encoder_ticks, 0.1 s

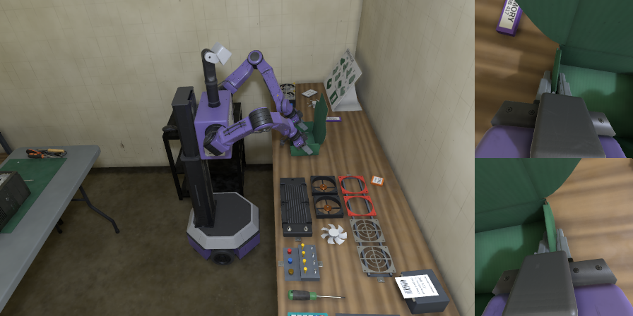R joints 131 18 42 114 -96 -54 117, 553 -81 832, 62 0 -78, 0 -100 0, 13. L joints 132 29 41 119 -99 -60 111, 554 144 841, 64 6 -77, 0 -100 -7, 16. Torso joints 611. Base. Camera 300 -1548 1964, -8 78 -62, 100 4 -8
3542,2256,2527,3343,956,1432,3377,13,3553,2382,2509,3398,919,1368,3316,16,611,0,0,2048

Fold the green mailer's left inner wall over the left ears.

3537,2251,2522,3346,926,1427,3409,10,3552,2373,2509,3392,924,1360,3322,10,611,0,0,2048
